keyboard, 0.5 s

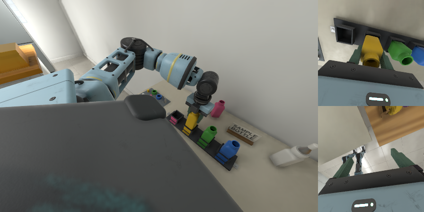R 413 308 -252, 1 100 0, 52 -1 -85, 110. L 180 436 333, -1 100 1, 68 1 -73, 48. Base. Head 58 47. Camera 560, 0 73 69, 100 0 0

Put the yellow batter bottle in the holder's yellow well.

L> f35 x5
